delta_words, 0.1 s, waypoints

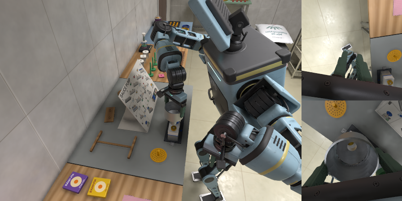R 101 688 746, 0 100 0, -63 0 77, 99. L 219 642 393, 0 100 0, -82 0 57, 20. Base. Camera 916, -2 64 77, 100 3 0

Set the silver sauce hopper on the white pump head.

R right 6 up 3 away 1 tipaway 0 close 4 L right 5 up 2 away 2 tipaway 0 B463492500
